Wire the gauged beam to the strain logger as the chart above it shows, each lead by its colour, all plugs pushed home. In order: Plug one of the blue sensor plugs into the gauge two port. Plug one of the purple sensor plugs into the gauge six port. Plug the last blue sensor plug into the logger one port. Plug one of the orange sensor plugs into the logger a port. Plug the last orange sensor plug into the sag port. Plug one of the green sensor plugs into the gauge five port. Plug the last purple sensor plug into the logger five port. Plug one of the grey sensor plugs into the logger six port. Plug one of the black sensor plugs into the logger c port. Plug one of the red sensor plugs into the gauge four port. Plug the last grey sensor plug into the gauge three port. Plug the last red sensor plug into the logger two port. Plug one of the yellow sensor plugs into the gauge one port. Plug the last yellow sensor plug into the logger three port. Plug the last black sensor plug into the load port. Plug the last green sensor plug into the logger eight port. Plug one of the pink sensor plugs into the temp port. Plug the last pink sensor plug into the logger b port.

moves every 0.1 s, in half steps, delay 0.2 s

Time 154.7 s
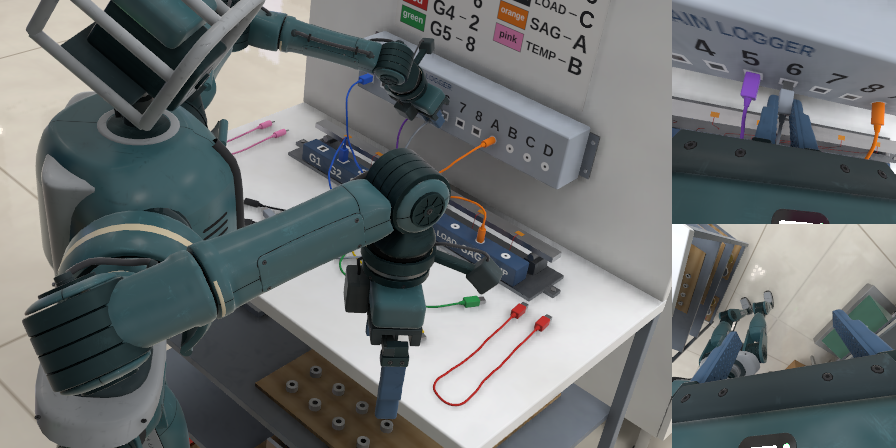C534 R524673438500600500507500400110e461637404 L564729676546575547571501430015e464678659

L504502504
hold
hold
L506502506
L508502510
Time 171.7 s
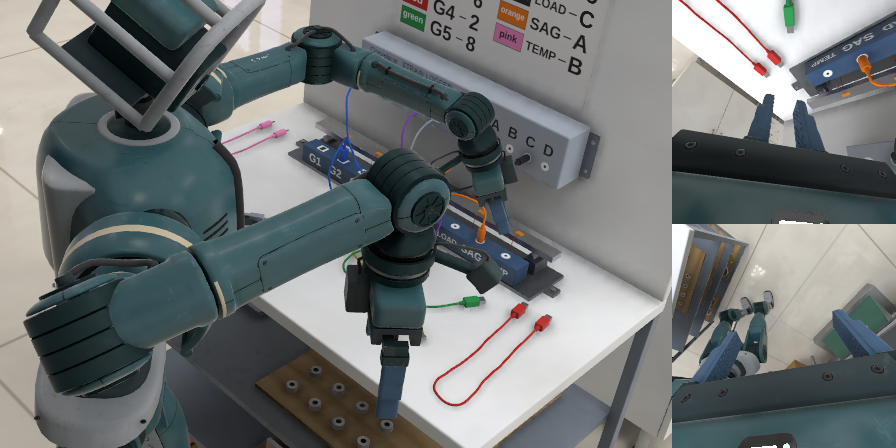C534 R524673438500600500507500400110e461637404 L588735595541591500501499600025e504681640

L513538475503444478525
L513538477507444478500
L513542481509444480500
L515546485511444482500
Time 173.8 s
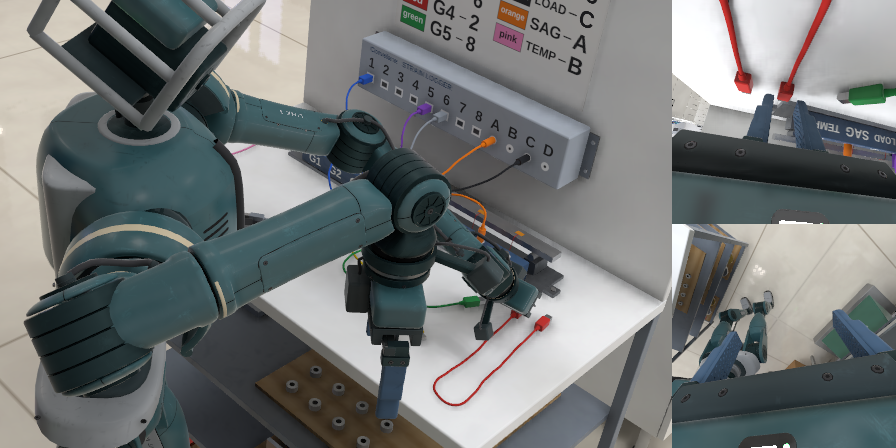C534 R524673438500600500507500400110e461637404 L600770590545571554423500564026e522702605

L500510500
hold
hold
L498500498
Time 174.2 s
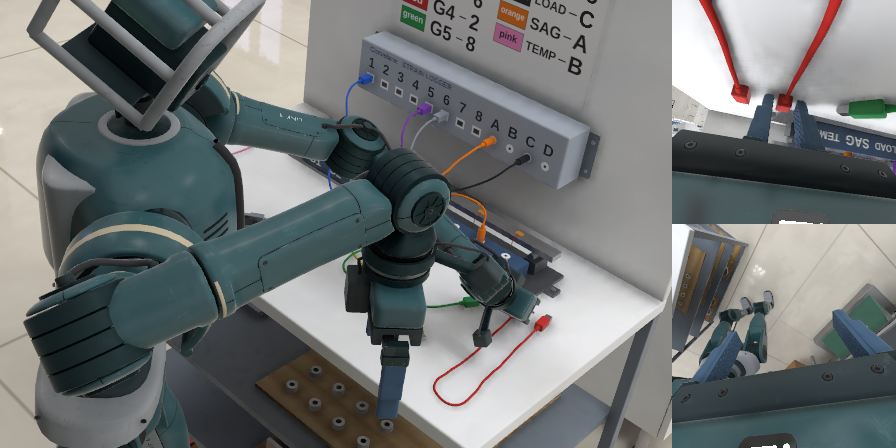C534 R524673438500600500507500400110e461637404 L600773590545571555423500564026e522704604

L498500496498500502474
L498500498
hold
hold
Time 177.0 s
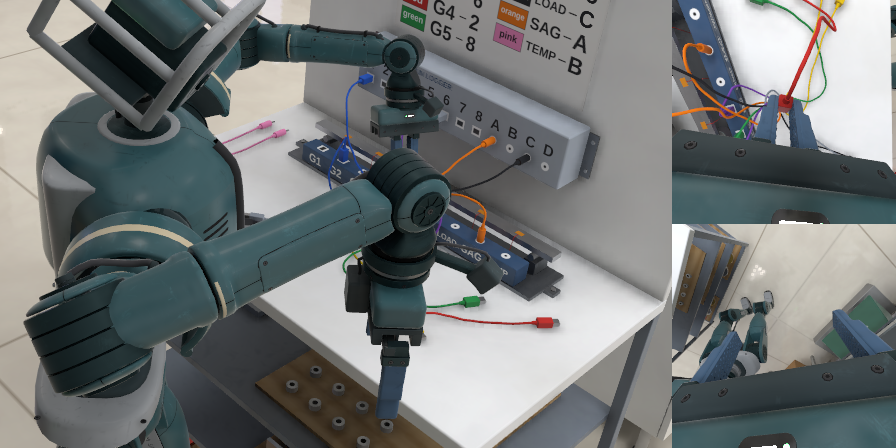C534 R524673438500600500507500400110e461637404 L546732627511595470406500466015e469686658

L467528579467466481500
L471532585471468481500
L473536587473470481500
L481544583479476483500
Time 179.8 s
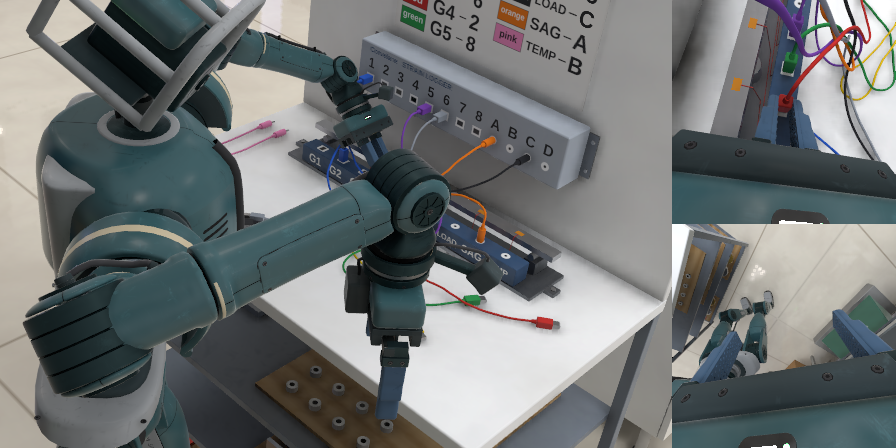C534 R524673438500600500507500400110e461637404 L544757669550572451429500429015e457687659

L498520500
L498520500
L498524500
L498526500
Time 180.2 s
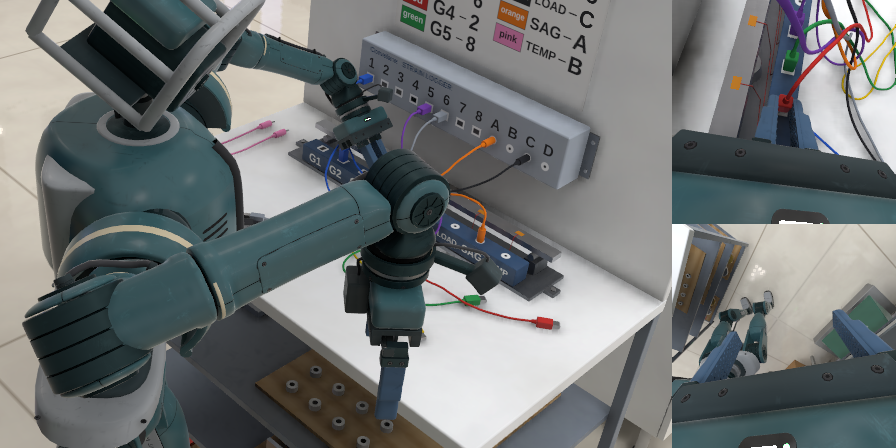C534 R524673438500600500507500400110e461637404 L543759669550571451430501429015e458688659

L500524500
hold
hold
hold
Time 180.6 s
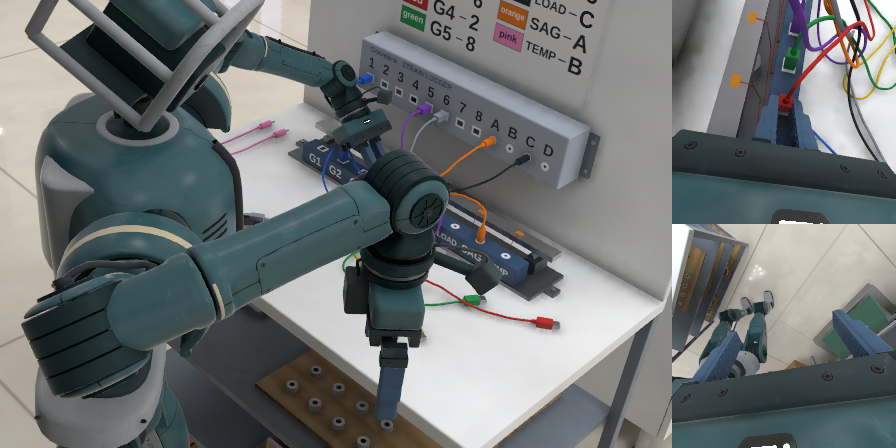C534 R524673438500600500507500400110e461637404 L543760669550571451430500429015e459689659

L498510500502500504511
L498502500
L502494498
hold
hold
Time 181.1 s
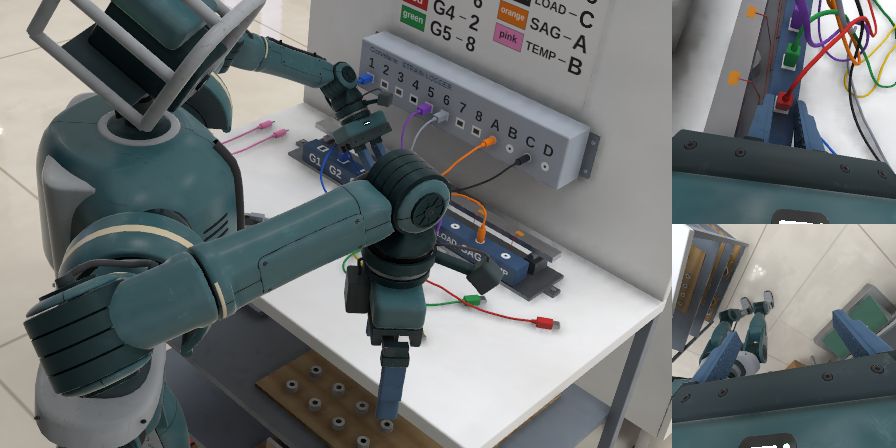C534 R525673439500600500507500400110e461638404 L543761669549572451430499429026e458689659

hold
L500500502
hold
hold
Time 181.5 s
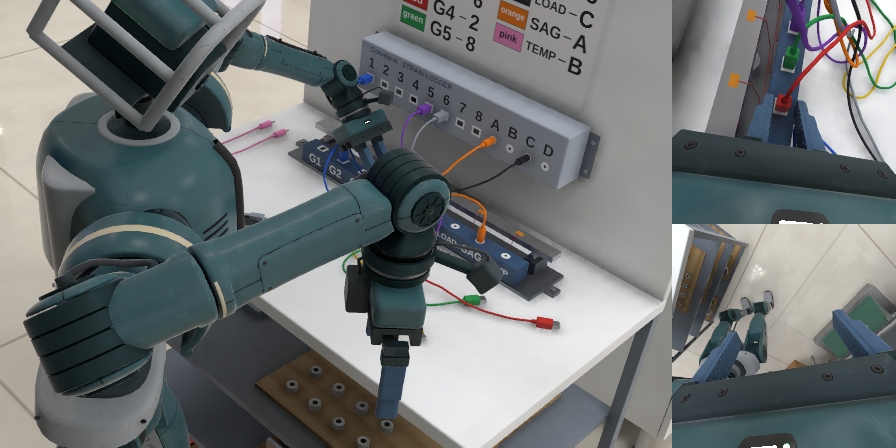C534 R524673438500600500507500400110e461637404 L543760669549572451430500429026e458688659

hold
L490486508
L477470517
L456456512
L442454494500504500500
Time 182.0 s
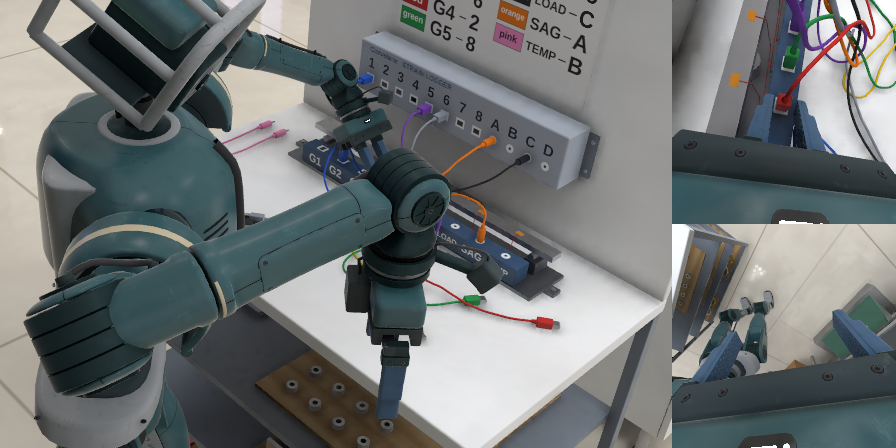C534 R524673438500600500507500400110e461637404 L543759670549572451430500429026e457688659

L437464476500522502500
L443478462502540502500
L450488460502552502500
L457492464502558502500
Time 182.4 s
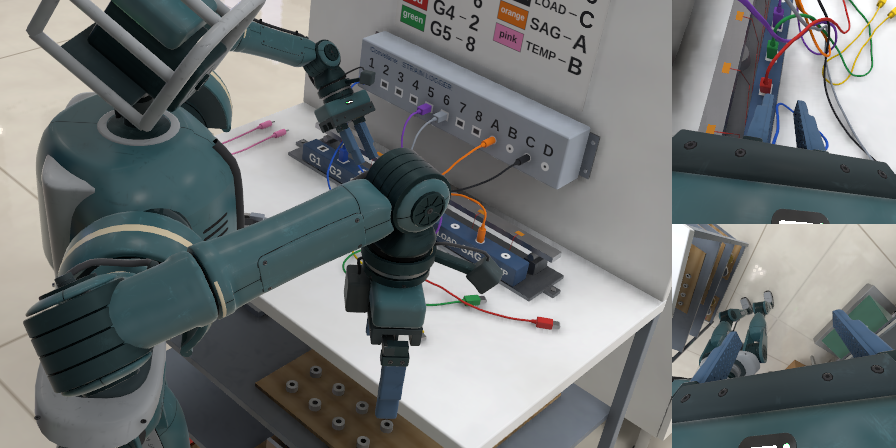C534 R524673438500600500507500400110e461637404 L532750669546573449426500433026e448680660

L461496469502560502500
L463500473504562502500
L463502475504562502500
L463502475504560502500
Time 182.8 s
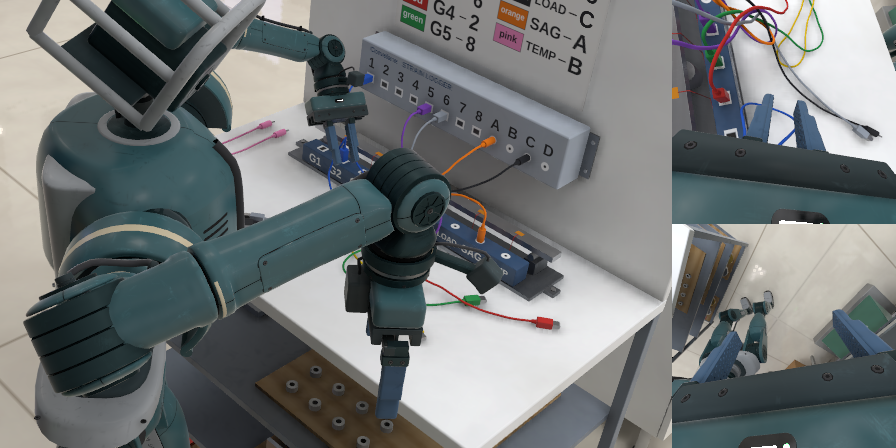C534 R524673438500600500507500400110e461637404 L522748661522574436405500468026e449681660

L463502477504560502500
L465504479504560502500
L467506479504560500500
L465506481504560500500
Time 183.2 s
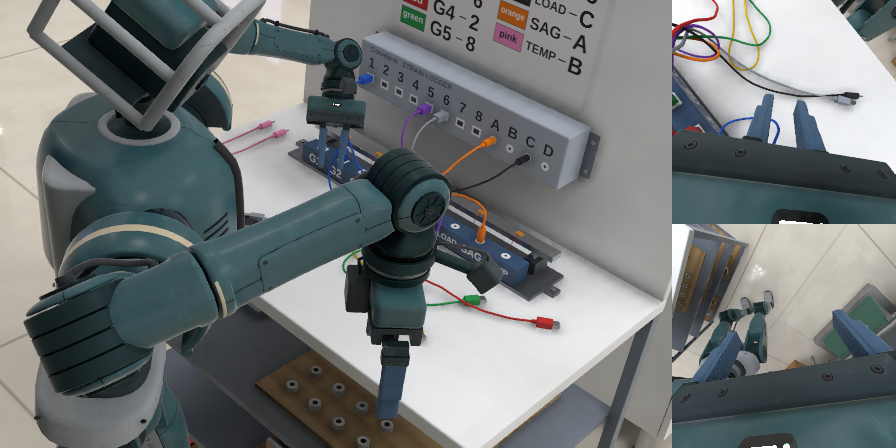C534 R524673438500600500507500400110e461637404 L514748656492576435401500512026e453684660

L465506481504560500500
L465508481504560498500
L467510483502560498500
L467510485502560500500
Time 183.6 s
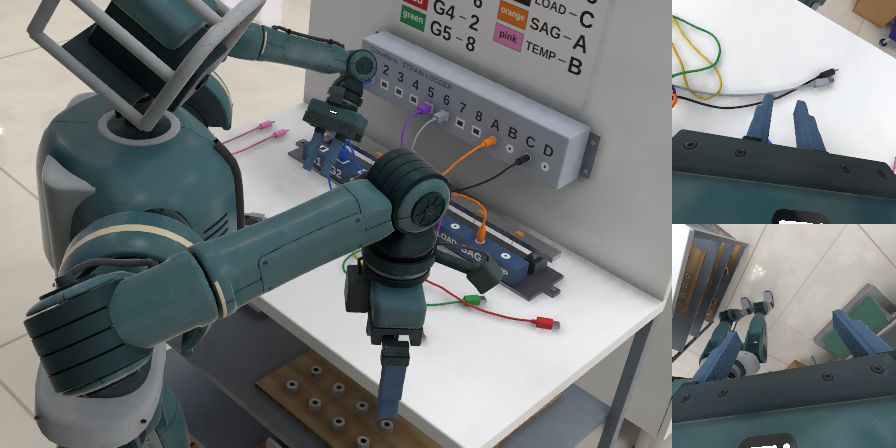C534 R524673438500600500507500400110e461637404 L507749652466578447416500554026e456685660

L467512485502558498500
L467514485502558498524
L467516485504560498500
L467520485502560498500
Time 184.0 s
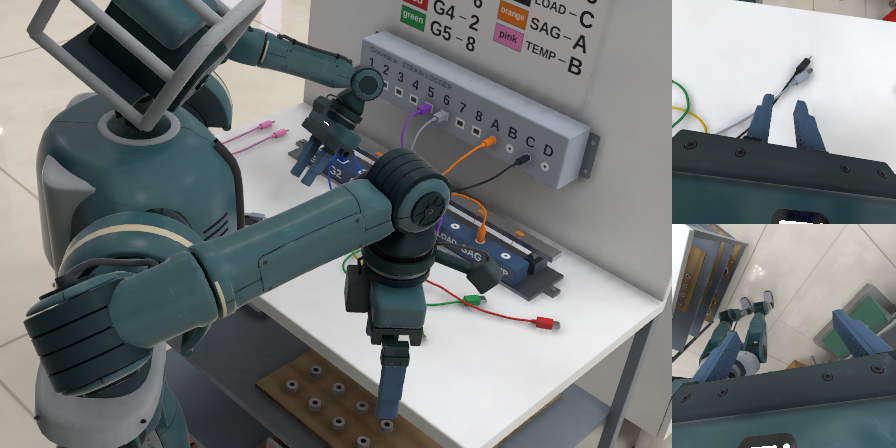C534 R524673438500600500507500400110e461637404 L500751649448579467446500584026e456685660

L470522487502558496500
L470526489500558496500
L472530491500556498500
L476532493500550498500
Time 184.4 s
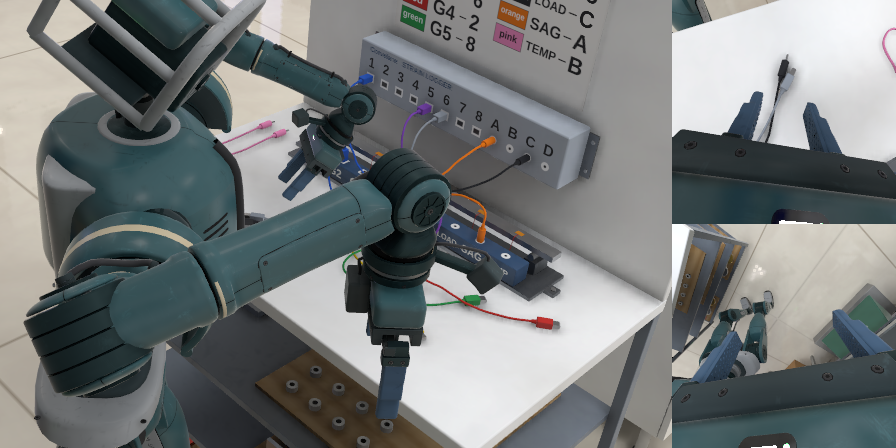C534 R524673438500600500507500400110e461637404 L493755646441581493488500599050e454685660

L482534495500534498500
L486534499500518500500
L492524498500508500500
hold
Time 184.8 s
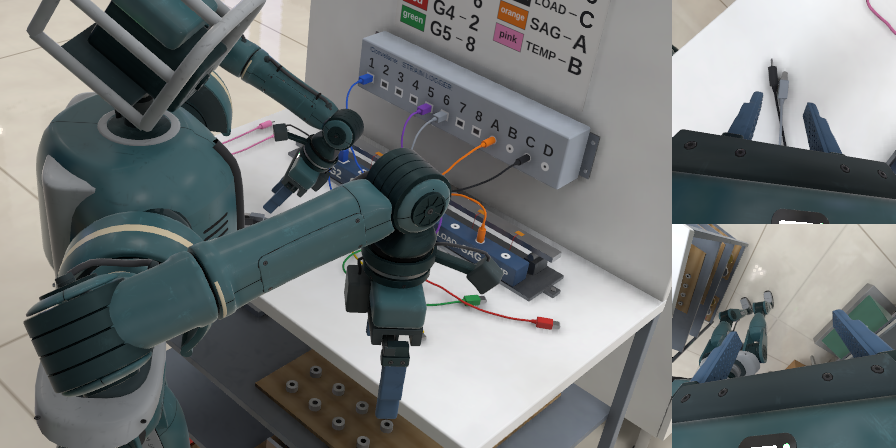C534 R524673438500600500507500400110e461637404 L487762644444582513523500597050e453685660

hold
hold
hold
hold
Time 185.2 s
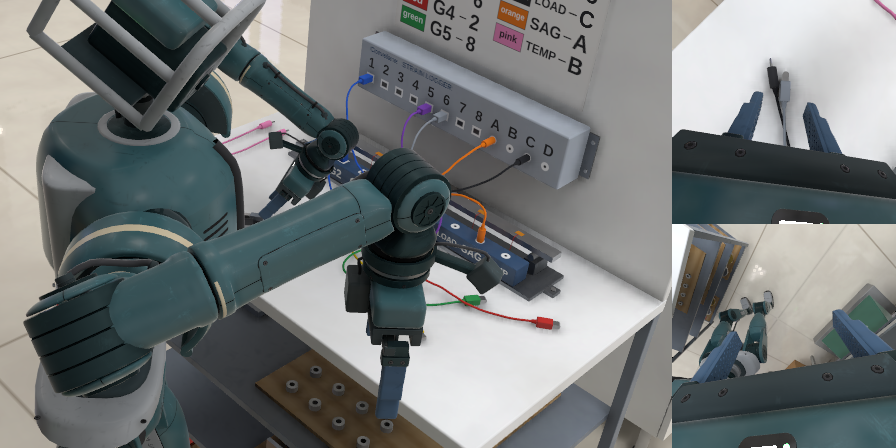C534 R524673438500600500507500400110e461637404 L486765644445582515526500597050e453685660

L500498502
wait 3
L486502503500496500463
L472504505500494500500
L464506507500494500500
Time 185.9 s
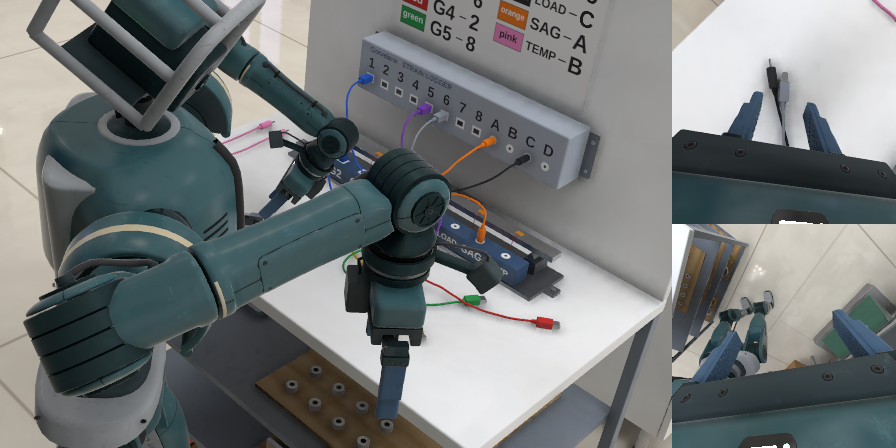C534 R524673438500600500507500400110e461637404 L486765644445582515526500597050e453685660

L466504507500494500500
L466504507500492500500
L466504507500492500500
L466504507500492500500
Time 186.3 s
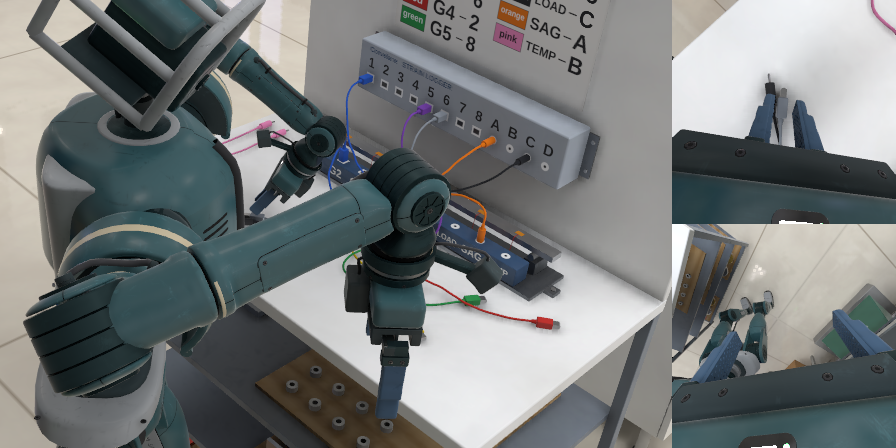C534 R524673438500600500507500400110e461637404 L480766646444582512522500598019e449682660

L466504505500494500500
L466504507500494500500
L468506507500494500500
L480510503
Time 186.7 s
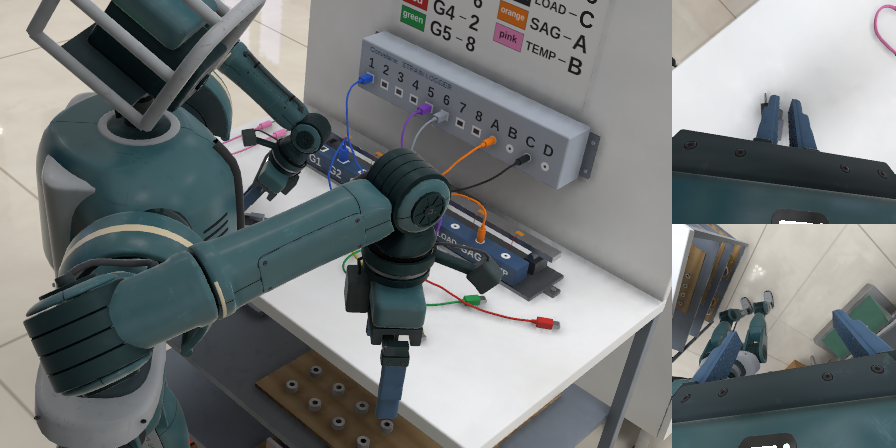C534 R524673438500600500507500400110e461637404 L472767647443582509516500599013e445677660

L492514500500498500500
L500518500
L502518500
L502518500
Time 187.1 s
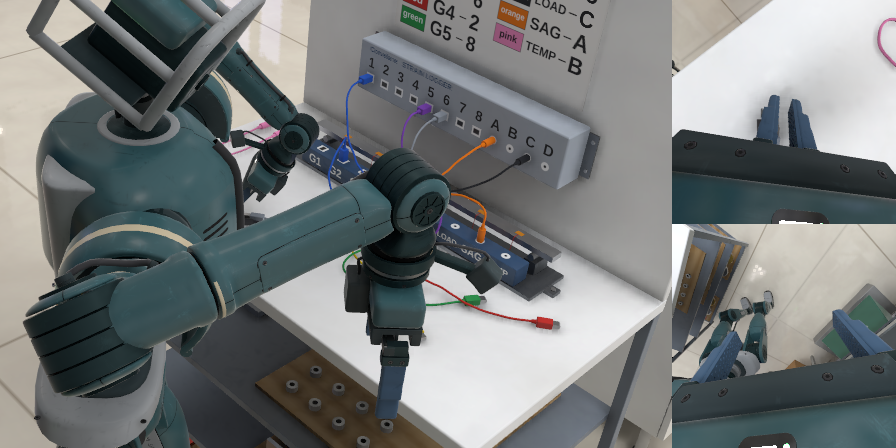C534 R524673438500600500507500400110e461637404 L468769648443582508513500599013e443675659

L500516500
L500510500
hold
hold
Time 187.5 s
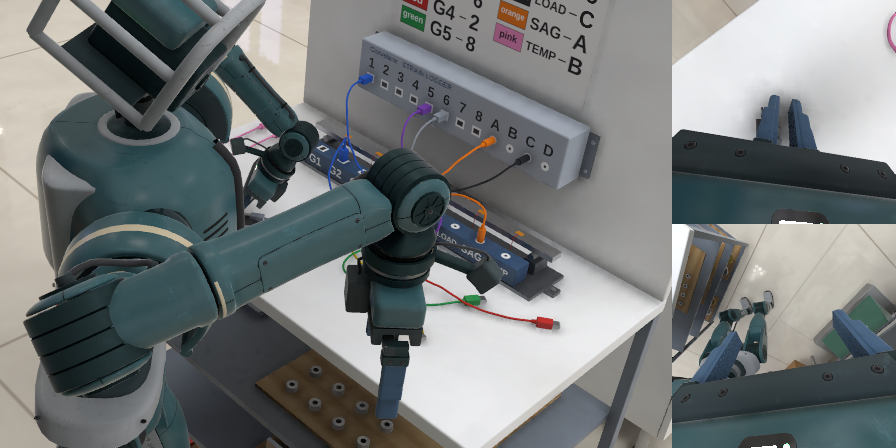C534 R524673438500600500507500400110e461637404 L468772648443582508513500599013e444677660

L500500488
L501500474
L503500470
L507500472
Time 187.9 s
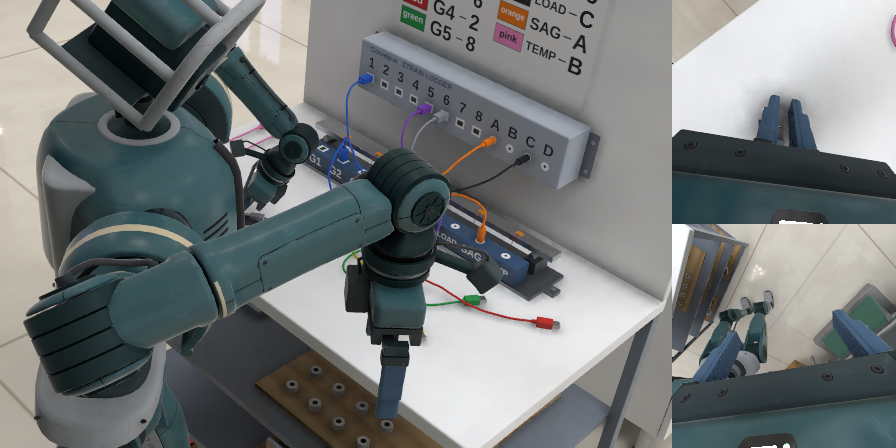C534 R524673438500600500507500400110e461637404 L468773646443582508513500599013e445678660

L513500470
L517498467
L511482480
L508466494500500500537
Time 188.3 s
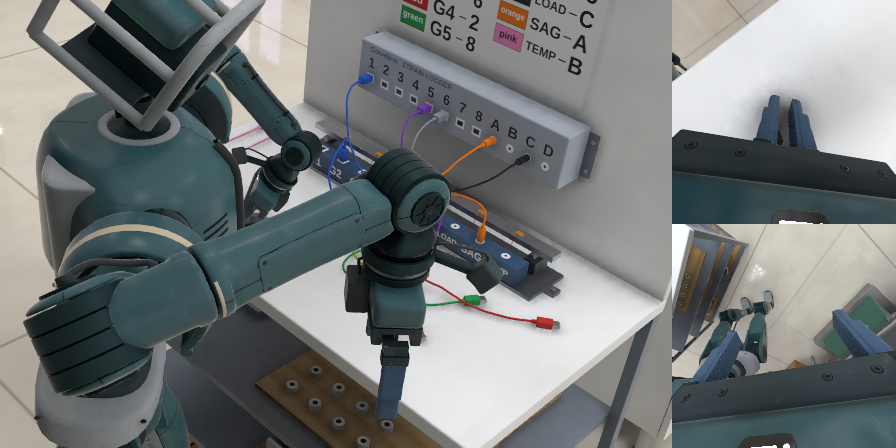C534 R524673438500600500507500400110e461637404 L470773640443582508513499599013e447680660

L516468509
L531482519
L537490523
L539490523
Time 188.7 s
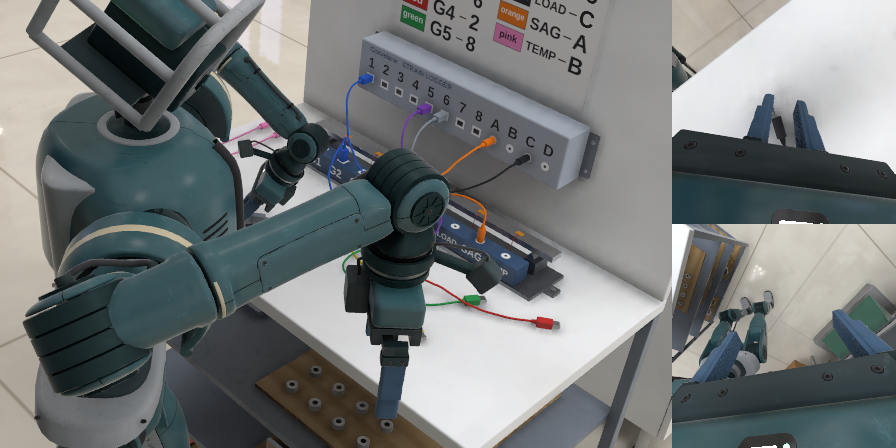C534 R524673438500600500507500400110e461637404 L473767639443582508513499599030e447679660

L539490525
L535490523
L523494513
hold
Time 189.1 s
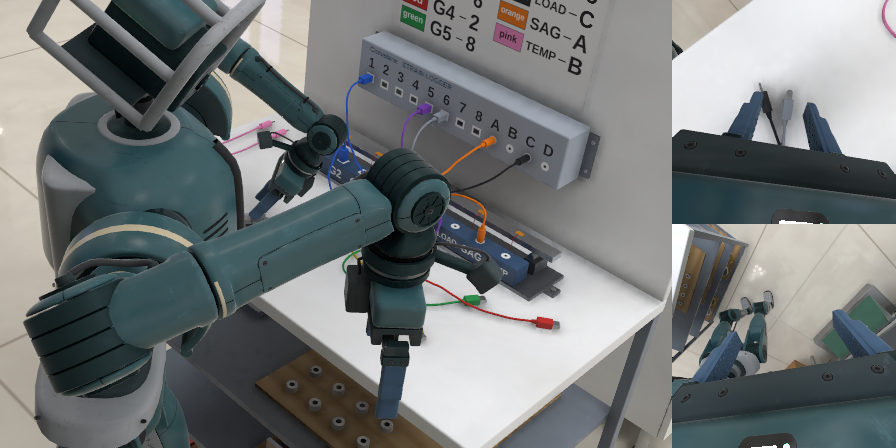C534 R524673438500600500507500400110e461637404 L481765644443582508513500599050e450682660

hold
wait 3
L498502500
hold
hold
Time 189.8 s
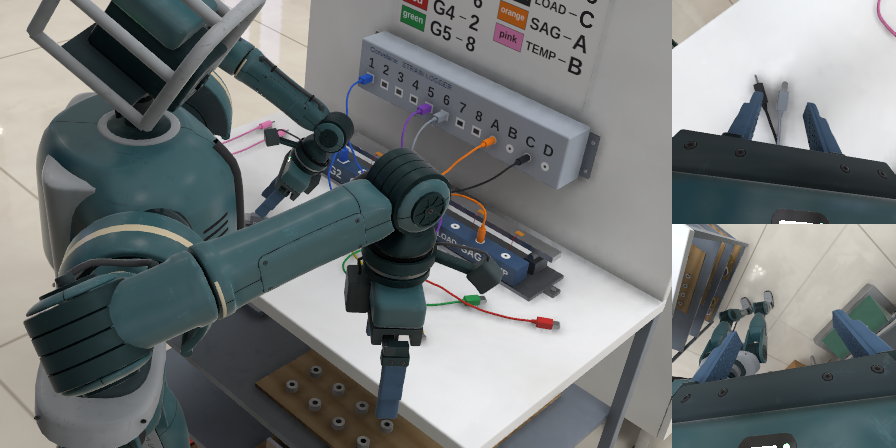C534 R524673438500600500507500400110e461637404 L483765645443582508513500599050e451683660

hold
L496510504498494500471
L492520506498490498500
L492520506
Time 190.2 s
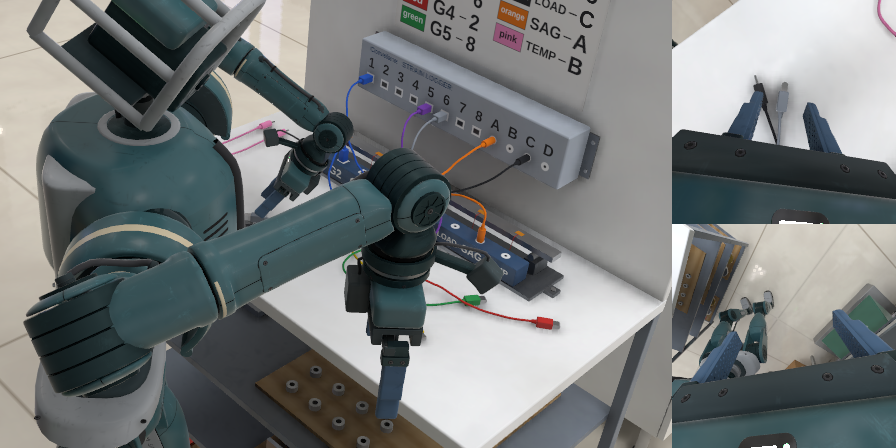C534 R524673438500600500507500400110e461637404 L483765645443582508513500599050e451683660

L496514502500498500500
L500514500
L502516500
L502518500
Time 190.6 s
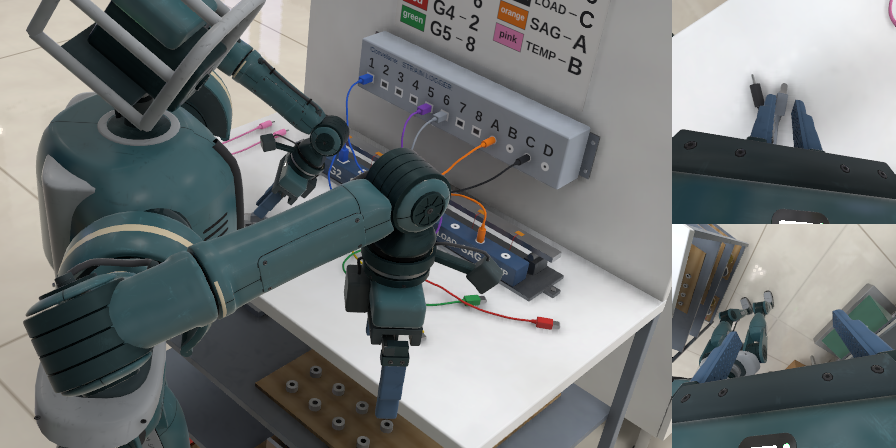C534 R524673438500600500507500400110e461637404 L482769646443582505509500600021e451683660

L500518500
L500514500
L500510500
hold
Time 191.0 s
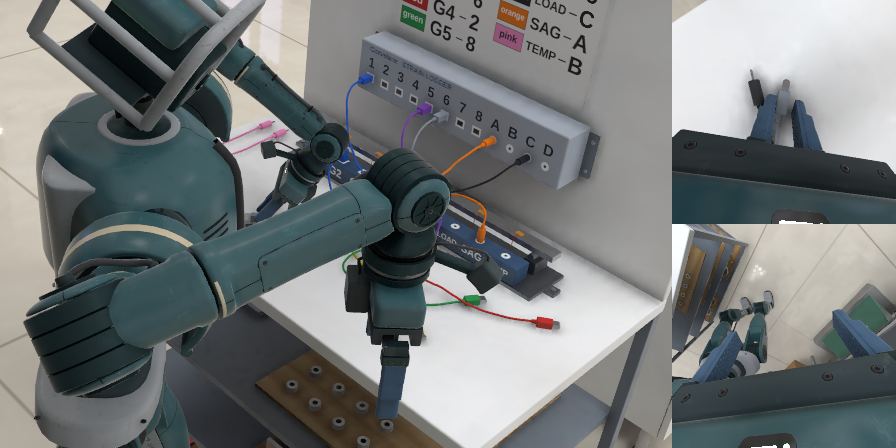C534 R524673438500600500507500400110e461637404 L482773646443582505509500600021e452685660

hold
hold
L500502500
L502500500500500500479
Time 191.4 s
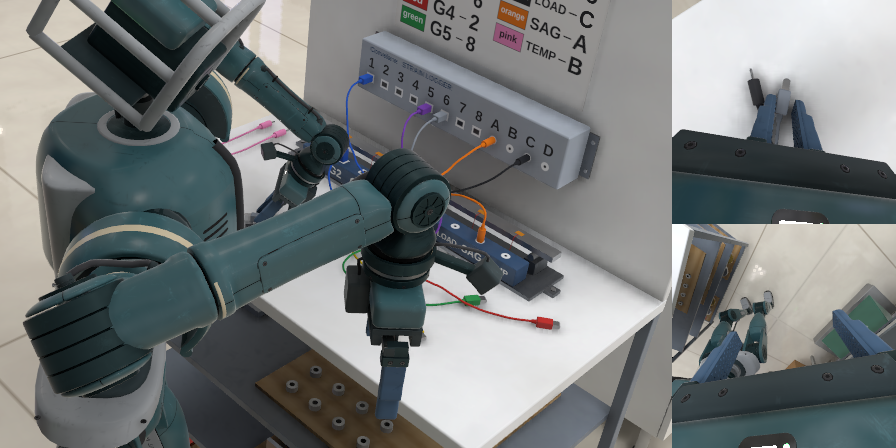C534 R524673438500600500507500400110e461637404 L482773646443582505509500600021e452686660

hold
hold
L500500502
hold
hold
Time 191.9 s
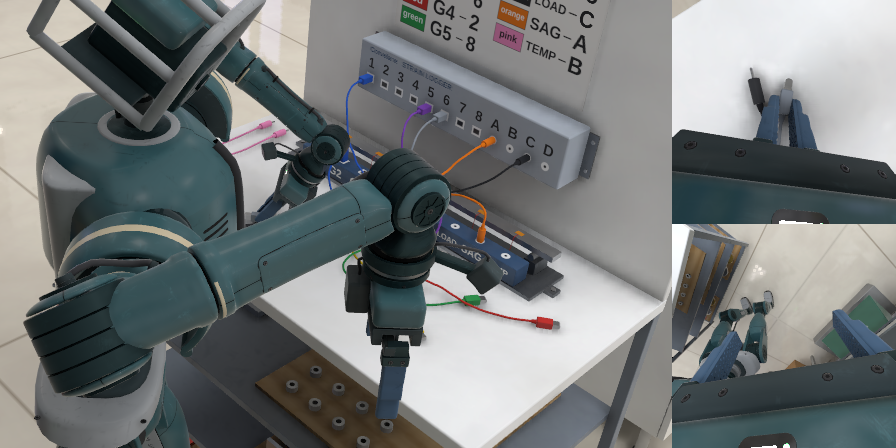C534 R524673438500600500507500400110e461637404 L482773647443582505509500600013e453686660

hold
L500480500
L502458500500500498500
L510436504500498494500
L520424511500494490500
L533426519499486476500
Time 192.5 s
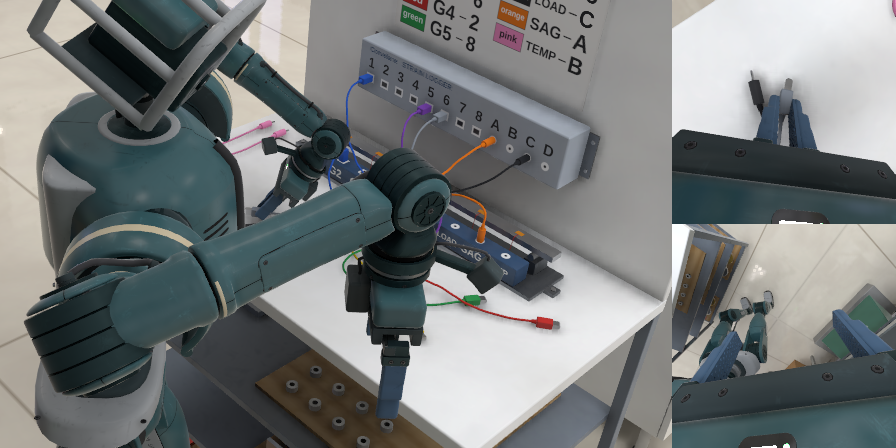C534 R524673438500600500507500400110e461637404 L482769647443582505509500600013e451684660

L543436522499478462500
L547446526500474454500e440460490
L549454528502474450500
L553464528506472450500
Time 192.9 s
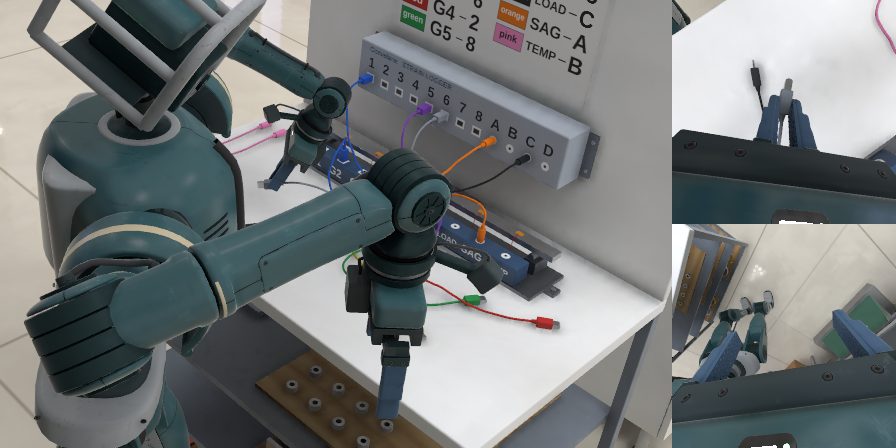C534 R524673438500600500507500400110e461637404 L489754650458591499499500600013e443675659

L553470528508472452500
L553472530510472450500
L551474530514472449500
L553478530516472451500
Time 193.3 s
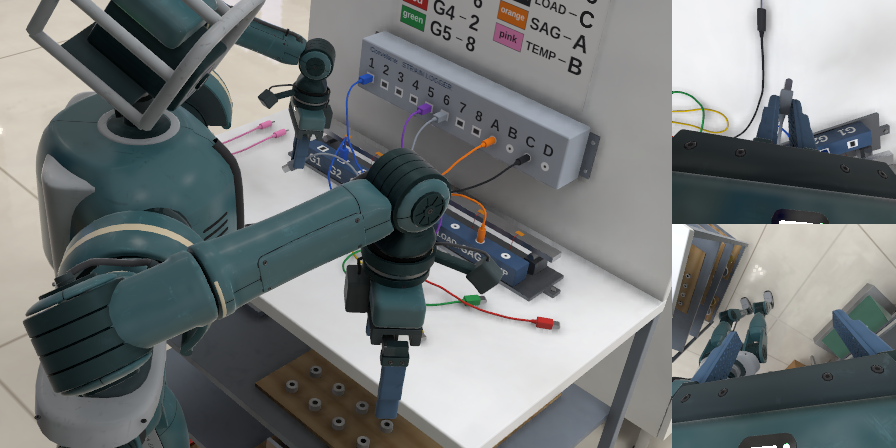C534 R524673438500600500507500400110e461637404 L500746656493600498479500598013e432669657

L553482532518474451500
L553488534520474453500
L553490534522472455500
L551494534524472457500
